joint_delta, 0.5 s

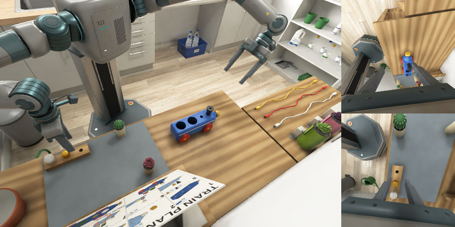R joints 66 92 -64 134 -88 91 -24, 367 -468 901, 0 0 -100, 92 -40 0, 48. L joints 116 25 -146 56 -11 82 -111, 710 233 1002, -22 -51 -83, 92 -40 0, 99. Torso joints 634. Base. Camera 844 -518 1506, -34 54 -77, 79 60 7

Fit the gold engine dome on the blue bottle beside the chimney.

R458559457491465422439500 L499499500499500500500500 B500500500
